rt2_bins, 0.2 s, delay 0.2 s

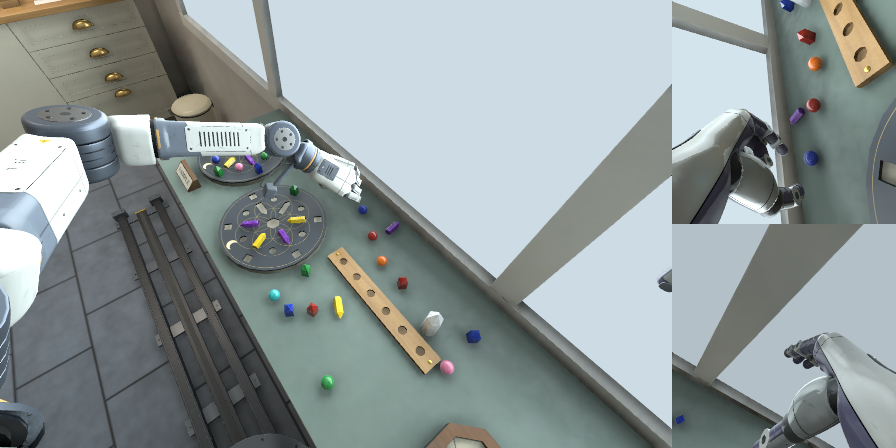R 641 -63 395, 0 0 -100, 100 0 0, 96, tips 15 -12 123, 21 106 124, 4 106 125, -13 107 122, -28 104 102. L 598 412 83, 50 14 -86, -33 94 -4, 23, tips 15 -20 125, 15 -74 125, 6 -44 74, -9 -40 65, -22 -40 59. Camera 276 11 632, 35 49 -79, 81 -59 -1

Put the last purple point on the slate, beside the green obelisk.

0 128 128 128 128 128 128 0 128 128 128 128 128 128 128 128 128 128 128 128 128 128 128 144 100 114 134 114 117 194 128 128 128 128 128 128 128 128 128 128 128 128 128 128 128
